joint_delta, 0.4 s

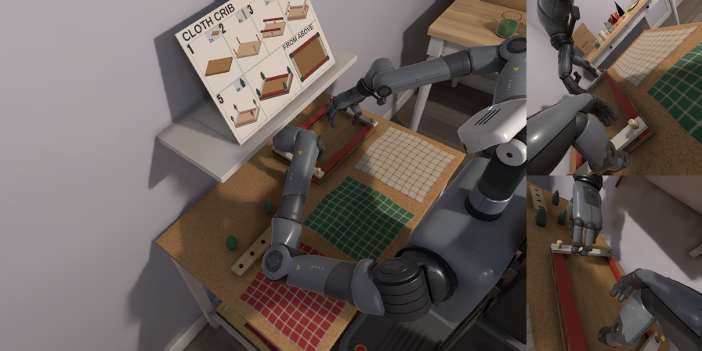R joints 96 93 -106 116 103 -33 -3, 574 -282 93, 0 0 -100, 79 62 1, 56, tips 17 10 123, 27 83 125, 6 83 125, -13 40 66. L joints 55 26 -45 96 71 -75 -27, 558 -78 70, 11 1 -99, 0 100 1, 57, tips 17 -10 123, 27 -84 125, 6 -84 124, -13 -41 67. Torso joints 554. Base. Camera 15 584 1058, 49 -41 -77, -72 -69 -9

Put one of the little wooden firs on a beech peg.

R500500500500500500500501t500500500i500500500m500500500r500500499 L483514504526451512591501t500500500i500500500m500500500r500500500 B500500500
